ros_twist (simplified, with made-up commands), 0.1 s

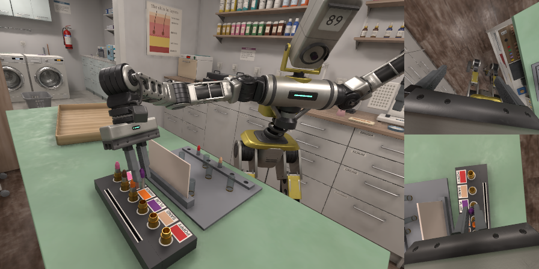R 486 -545 133, 24 25 -94, 71 -70 0, 13. L 337 222 305, 0 0 -100, 0 -100 0, 110. Base. Camera 884 -457 398, -92 9 -37, 6 99 9

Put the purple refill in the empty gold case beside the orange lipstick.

right_twist: {linear: {x: -0.001, y: -0.001, z: -0.007}, angular: {x: 0.00, y: 0.00, z: 0.00}}
right_gripper: {position: 0.000}
left_twist: {linear: {x: 0.000, y: 0.000, z: 0.000}, angular: {x: 0.00, y: 0.00, z: 0.00}}
left_gripper: {position: 0.110}
cmd_vel: {linear: {x: 0.000, y: 0.000}, angular: {z: 0.00}}
